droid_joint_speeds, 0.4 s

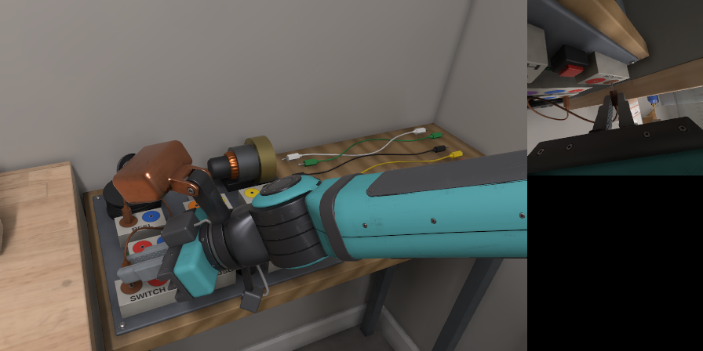R joints -43 -10 132 92 26 -108, 431 487 62, 25 85 -47, -96 28 0, 11. Camera 52 408 461, 80 -18 -57, -18 -98 5

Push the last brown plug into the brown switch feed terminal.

[0.00, 0.02, 0.03, 0.09, 0.00, -0.10, 1.00]
